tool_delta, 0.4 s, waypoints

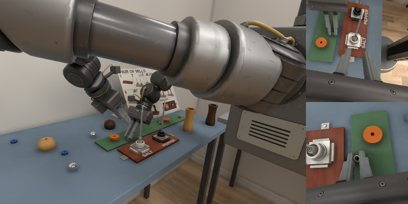R -70 365 719, -36 77 -53, -83 0 56, 11. L -79 230 580, 47 76 44, 69 0 -72, 26. Camera 392, 2 28 96, 100 -9 0

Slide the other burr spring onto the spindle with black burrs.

R511500487500500500492
